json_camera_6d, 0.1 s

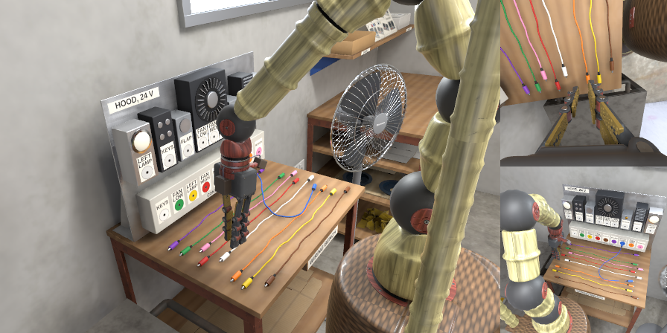R -40 163 898, -4 92 39, 73 29 -62, 20. Camera 679, -4 -88 -47
{"arm": {"position": [-0.040, 0.163, 0.898], "rotation": [0.681, -0.263, 0.684, 0.732, 0.292, -0.616], "gripper": 0.020}}

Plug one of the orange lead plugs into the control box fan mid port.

{"arm": {"position": [-0.044, 0.182, 0.882], "rotation": [0.608, -0.282, 0.742, 0.793, 0.252, -0.554], "gripper": 0.020}}
